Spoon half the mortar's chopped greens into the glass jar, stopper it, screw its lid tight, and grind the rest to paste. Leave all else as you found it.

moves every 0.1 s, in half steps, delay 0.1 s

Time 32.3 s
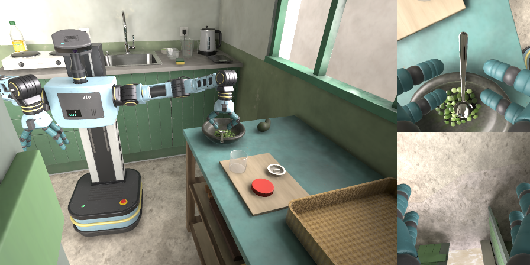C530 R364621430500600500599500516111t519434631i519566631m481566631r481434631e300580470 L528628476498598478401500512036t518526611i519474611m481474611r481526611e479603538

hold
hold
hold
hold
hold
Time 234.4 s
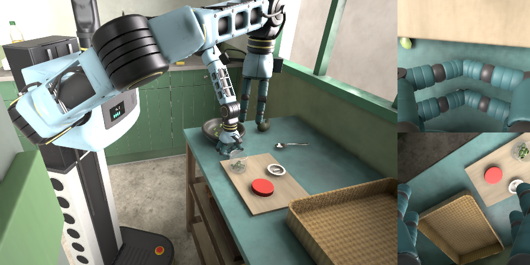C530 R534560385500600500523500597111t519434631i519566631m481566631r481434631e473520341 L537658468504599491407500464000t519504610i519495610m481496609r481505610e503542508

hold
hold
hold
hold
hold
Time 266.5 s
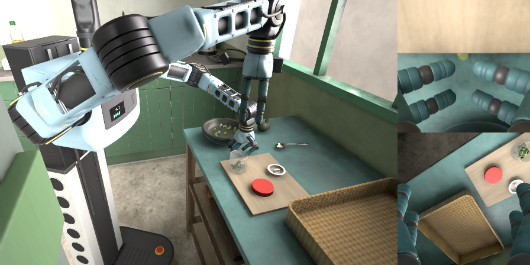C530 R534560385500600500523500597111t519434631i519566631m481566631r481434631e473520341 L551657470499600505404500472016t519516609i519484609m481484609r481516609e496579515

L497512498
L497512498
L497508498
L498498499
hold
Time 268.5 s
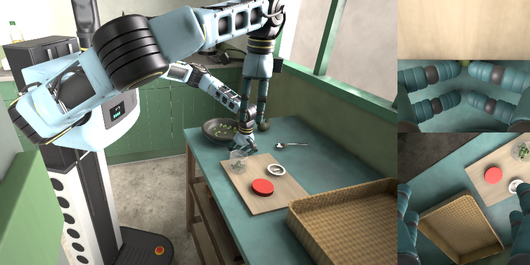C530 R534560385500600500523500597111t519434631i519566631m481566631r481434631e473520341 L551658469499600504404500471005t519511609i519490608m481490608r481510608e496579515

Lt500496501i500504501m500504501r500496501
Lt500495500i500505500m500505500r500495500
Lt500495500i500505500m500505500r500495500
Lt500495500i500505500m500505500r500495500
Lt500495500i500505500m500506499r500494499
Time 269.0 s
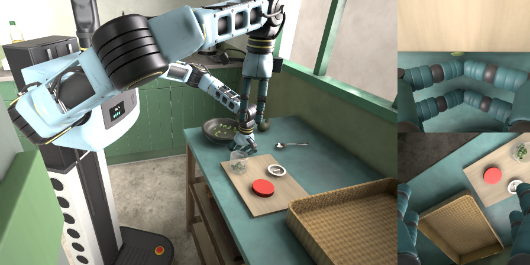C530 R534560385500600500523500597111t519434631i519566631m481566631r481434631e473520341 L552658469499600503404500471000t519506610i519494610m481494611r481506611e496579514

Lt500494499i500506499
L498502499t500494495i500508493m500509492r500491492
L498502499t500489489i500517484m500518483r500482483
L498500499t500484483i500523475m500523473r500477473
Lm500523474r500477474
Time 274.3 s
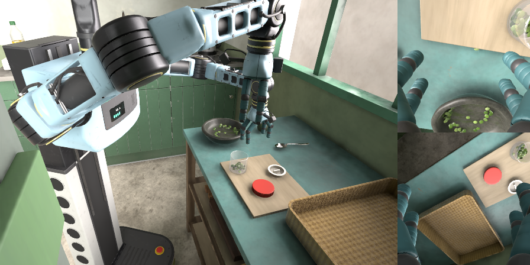C530 R534560385500600500523500597111t519434631i519566631m481566631r481434631e473520341 L563626461505600500412504453079t519546631i519451631m481451631r481549631e502570511

L518494474491466488500t500488500i500511500m500512500r500489500
L518494474491466488500t500489500i500511500m500512500r500489500
L518494474491468488500t500488500i500511500m500512500r500489500
L518494474491468488500t500488500i500512500m500512500r500488500
L518494474494468487500t500487500i500512500m500512500r500488500
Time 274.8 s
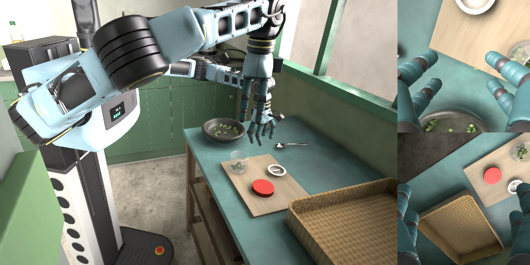C530 R534560385500600500523500597111t519434631i519566631m481566631r481434631e473520341 L567625455514599496427508432044t519527632i519467631m481468631r481533632e503571509

L520494472494468487500t500494500i500513500m500512500r500487500
L518494471493468489500t500497500
L517494473491466488500t500490497i500514496m500513496r500486496
L517494473491466488500t500497500i500505500m500504500r500495500
L518494474492468486500t500492497i500512496m500512496r500487496
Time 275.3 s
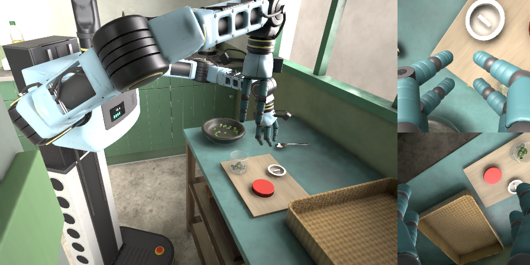C530 R534560385500600500523500597111t519434631i519566631m481566631r481434631e473520341 L572624450524597495447509416012t519513630i519485630m481485630r481516630e505573506

L520494472491468488500t500503501i500499501m500499501r500501501
L520494472491468488500
L520494472491466488500m500495502e510502476
L518494474494466487500e510498476
L516496474494468487500
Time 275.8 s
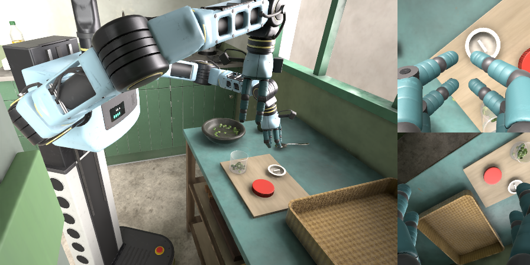C530 R534560385500600500523500597111t519434631i519566631m481566631r481434631e473520341 L577624444533594497470507405014t519515631i519486631m481485631r481515631e507573501

L515498476493468489500
L515500476491468488500
L514502478491468488500
L512506481492468486500
L510510483493470489500
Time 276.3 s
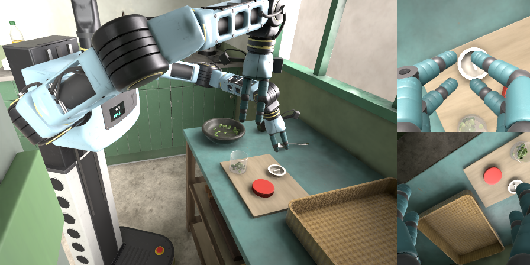C530 R534560385500600500523500597111t519434631i519566631m481566631r481434631e473520341 L582624439542591501497503400014t519515631i519485631m481485631r481515631e508575496

L512514481495478492500
L510522483496486495500
L509532485499494497500
L505542489
L501548494
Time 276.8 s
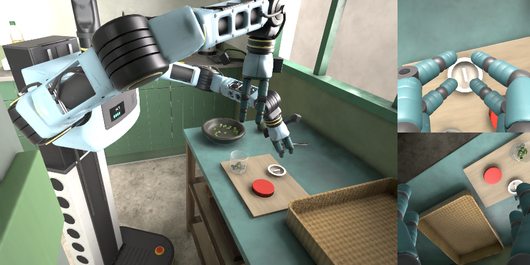C530 R534560385500600500523500597111t519434631i519566631m481566631r481434631e473520341 L584629436545589504507500400014t519515631i519485631m481485631r481515631e509578491

L498550499
L498554499
L497544501e498512492
L497526501
hold
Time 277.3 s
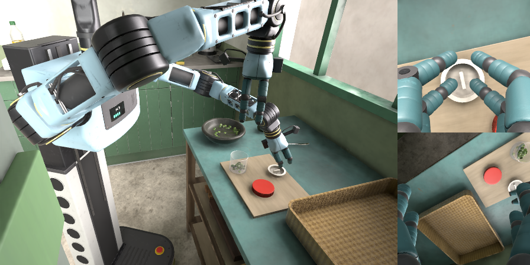C530 R534560385500600500523500597111t519434631i519566631m481566631r481434631e473520341 L585640435545589504507501400014t519515631i519485631m481485631r481515631e508581490

hold
hold
L498500499
L498504499
L497508498
L496510500
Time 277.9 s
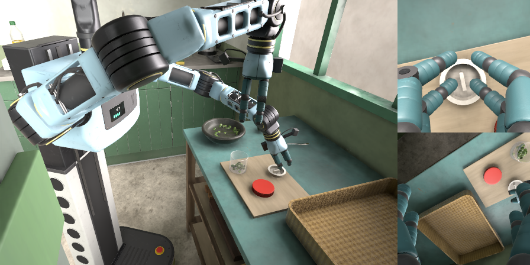C530 R534560385500600500523500597111t519434631i519566631m481566631r481434631e473520341 L585641435545589504507500400014t519515631i519485631m481485631r481515631e508581489

L496512500
L496512500498500499500
L497512498
L498512499
L498512499
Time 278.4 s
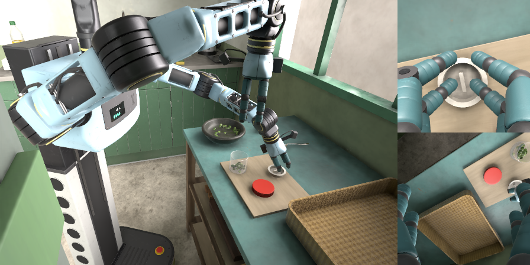C530 R534560385500600500523500597111t519434631i519566631m481566631r481434631e473520341 L584644435546589503507500400014t519515631i519485631m481485631r481515631e507583489

L498512499
L497512498
L496512500
L497510501
hold
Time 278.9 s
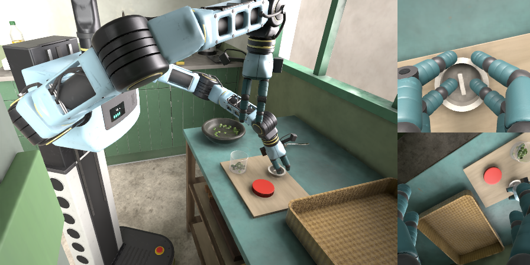C530 R534560385500600500523500597111t519434631i519566631m481566631r481434631e473520341 L584647435546589503507500400014t519515631i519485631m481485631r481515631e507584489

hold
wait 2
Lt500495500i500504500m500504500r500496500
hold
Lt500495500i500504500m500505500r500495500
Lt500495500i500504500m500505500r500495500
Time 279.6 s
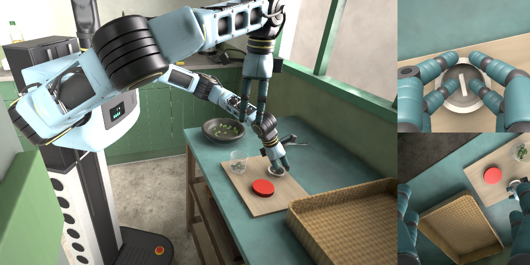C530 R534560385500600500523500597111t519434631i519566631m481566631r481434631e473520341 L584647435546589503507500400007t519511631i519488631m481488631r481512631e507584488

Lt500495500i500504500m500505500r500495500
Lt500495500i500504500m500499500r500495500
Li500504500m500499500r500501500
Lt500498499i500501499m500503499r500497499
Lt500495498i500507497m500510497r500492497
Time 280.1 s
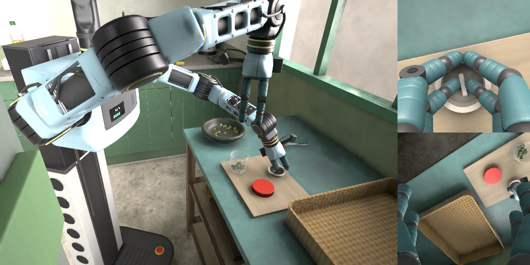C530 R534560385500600500523500597111t519434631i519566631m481566631r481434631e473520341 L584647435545589503507500400000t519505631i519492631m481489631r481509631e507584488

Lt500497498i500504498m500507498r500494498
Li500504498
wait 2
L497488501
L497474501
L498450499
L497432498
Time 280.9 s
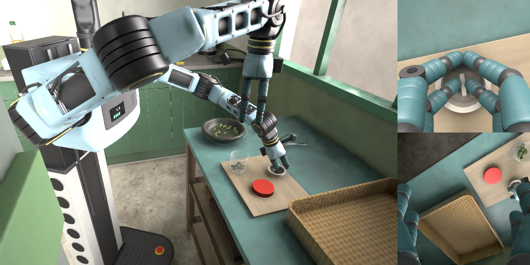C530 R535560385500600500523500597111t519434631i519566631m481566631r481434631e473520341 L584645436546589503507500400000t519505631i519492631m481490631r481509631e507583490

L496420500
L493416500e510466511
L478426501502506501500
L461438502502514501500
L431460505502526501500t500498499
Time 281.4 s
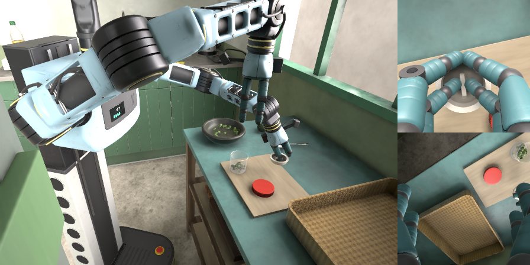C530 R534560385500600500523500597111t519434631i519566631m481566631r481434631e473520341 L582629435546589502505500400000t519505631i519492630m481490631r481509631e508577495

L404476507500538500500
L384490509500544500500
L376498511501548503500e455490585
L374500510501548503500i500503499e453486579
L380504508501548503500t500498499e454482570
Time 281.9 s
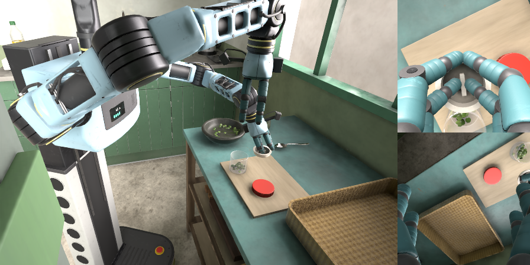C530 R534560385500600500523500597111t519434631i519566631m481566631r481434631e473520341 L561624437546588490477500403000t519505631i519492630m481490631r481509631e500576512

L405516505501538503500e461494551
L434528504501524503500e473500533
L464526501501512503500
hold
hold
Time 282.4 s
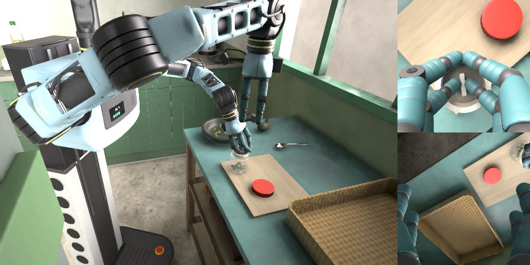C530 R534560385500600500523500597111t519434631i519566631m481566631r481434631e473520341 L546628438542589481457501410000t519505631i519492631m481490631r481509631e494575519

hold
hold
hold
L498502499
L501506498
L501510498
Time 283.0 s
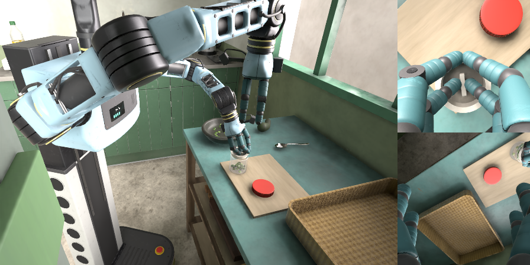C530 R534560385500600500523500597111t519434631i519566631m481566631r481434631e473520341 L546629438541589481457500410000t519505631i519492631m481490631r481509631e494575519

L501510498
L498512499
L498512499
L498512499500502500500
L498512499
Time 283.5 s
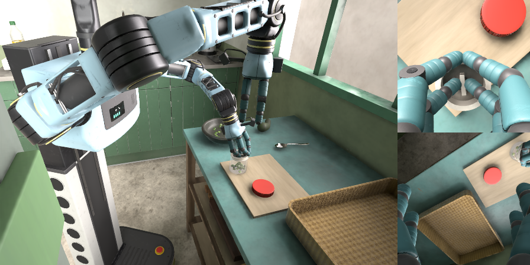C530 R534560385500600500523500597111t519434631i519566631m481566631r481434631e473520341 L546632438541589480457500410000t519505631i519492631m481490631r481509631e494576519

L498512499
L497514498
L497512498
L498498499
hold
